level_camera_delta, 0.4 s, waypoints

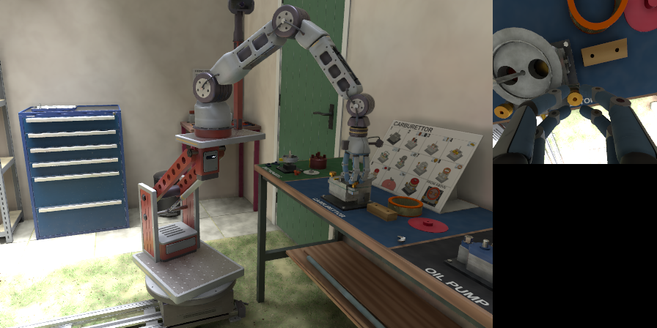R 376 360 1217, 0 100 0, 17 0 -99, 13, tips 18 -15 147, 18 15 147, -18 15 146, -18 -14 147. Base. Camera 473, 0 25 97, 100 -1 0

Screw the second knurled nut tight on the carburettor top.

R500500500500386500499t500500500i500501500m500500500r500500500 B500500500
